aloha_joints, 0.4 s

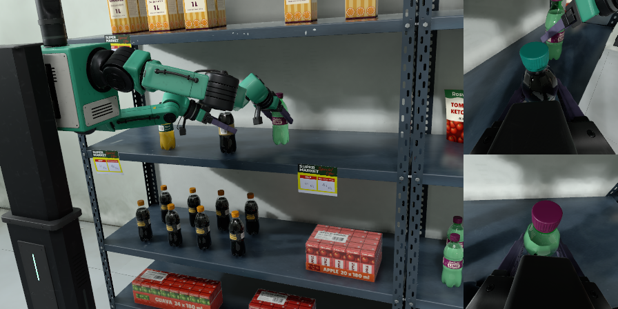R joints 29 74 -47 98 34 -37 54, 595 -440 964, 75 -14 -65, -19 -98 0, 56. L joints 41 -12 -71 69 9 -40 30, 521 -276 947, 54 -66 -53, -77 -63 0, 56. Torso joints 800. Camera -878 -943 1348, 86 41 -31, 41 -91 -8
[0.714, -0.211, -1.235, 1.199, 0.158, -0.702, 0.528, 0.69, 0.511, 1.293, -0.813, 1.705, 0.593, -0.654, 0.945, 0.71, 0.800]

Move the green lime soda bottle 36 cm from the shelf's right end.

[0.715, -0.209, -1.236, 1.196, 0.167, -0.699, 0.523, 0.99, 0.511, 1.295, -0.812, 1.707, 0.593, -0.654, 0.946, 0.65, 0.800]
